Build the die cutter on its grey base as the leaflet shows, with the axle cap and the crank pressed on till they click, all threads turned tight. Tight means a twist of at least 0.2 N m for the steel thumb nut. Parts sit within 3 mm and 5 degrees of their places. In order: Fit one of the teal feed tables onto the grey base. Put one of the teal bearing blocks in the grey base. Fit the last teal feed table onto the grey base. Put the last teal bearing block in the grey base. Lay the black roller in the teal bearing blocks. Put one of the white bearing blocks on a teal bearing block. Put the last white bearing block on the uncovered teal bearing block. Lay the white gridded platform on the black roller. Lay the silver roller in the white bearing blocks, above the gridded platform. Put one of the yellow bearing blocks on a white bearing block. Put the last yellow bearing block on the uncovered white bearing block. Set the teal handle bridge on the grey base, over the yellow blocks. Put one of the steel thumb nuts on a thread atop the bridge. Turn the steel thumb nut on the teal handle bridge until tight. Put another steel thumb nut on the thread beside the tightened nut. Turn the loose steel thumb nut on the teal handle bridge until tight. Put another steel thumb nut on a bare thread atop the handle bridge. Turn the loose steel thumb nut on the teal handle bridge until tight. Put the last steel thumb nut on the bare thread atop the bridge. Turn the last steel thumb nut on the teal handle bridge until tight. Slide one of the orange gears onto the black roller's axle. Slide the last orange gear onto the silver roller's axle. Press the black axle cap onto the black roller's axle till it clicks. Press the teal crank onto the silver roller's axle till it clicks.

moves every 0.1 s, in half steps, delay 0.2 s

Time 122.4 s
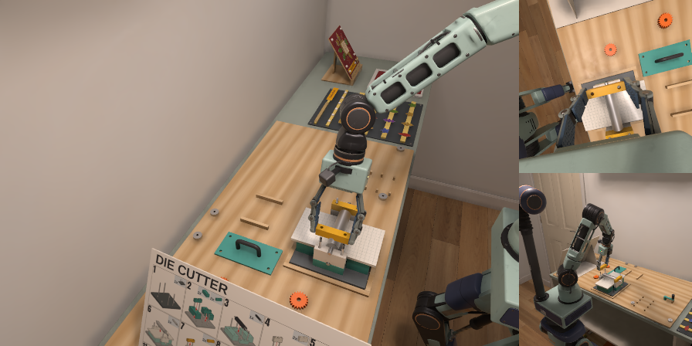C541 R537667390488597477410499543079e617549406

hold
hold
R501502503
R502504501
R502506501
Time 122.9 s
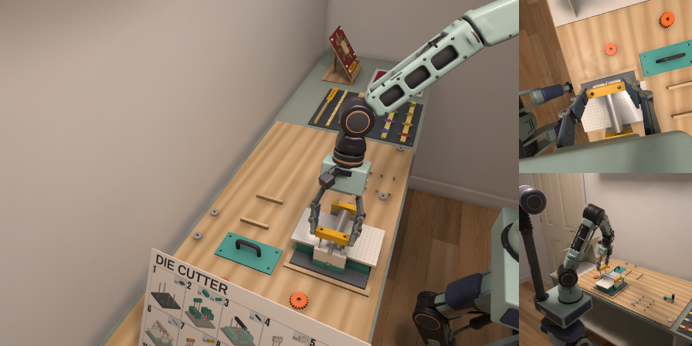C541 R537668390489597477409499542079e617549406

R500508500
R500510500
R500512500
R500514500
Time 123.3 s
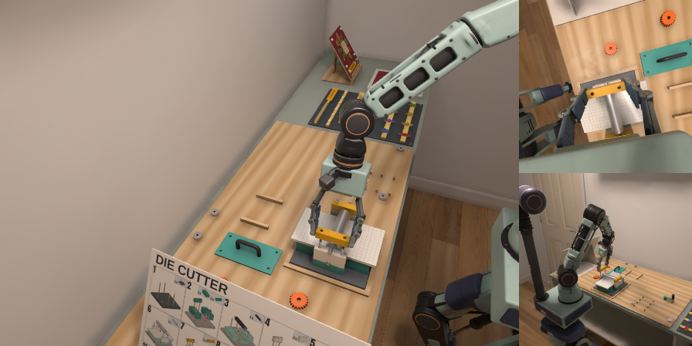C541 R537670390489597477409499542079e616550407

R500518500
R500518500
R502518501
R502510501e498506511
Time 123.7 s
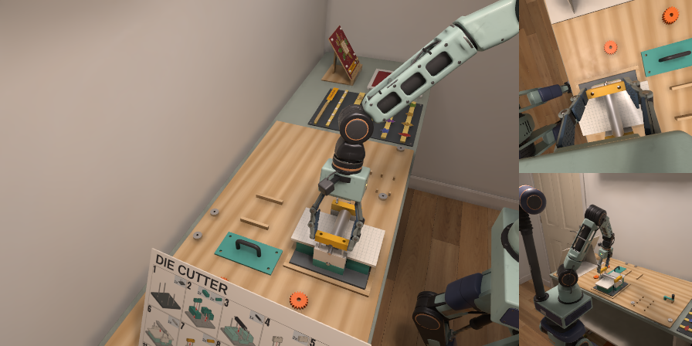C541 R537674390489597477409499542079e614551408

hold
hold
R502508504
R503504506
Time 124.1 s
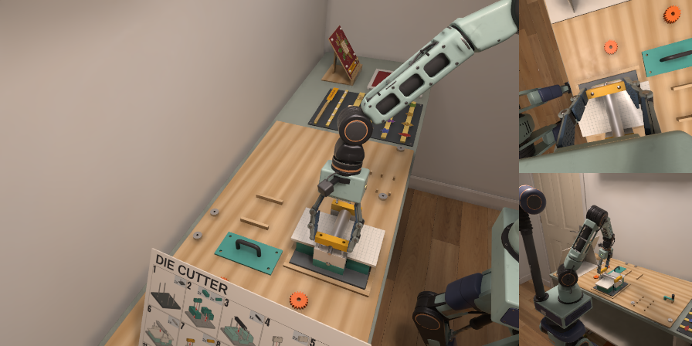C541 R537674390489597477409500542079e614552410

hold
R504504505
R500504500
R499504495
R497504494
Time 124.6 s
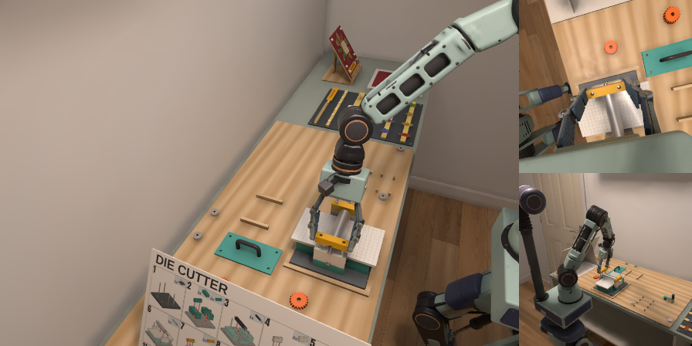C541 R537674390489597477409500542079e614552409

R499504495
R502500501
R502500504
R502502504
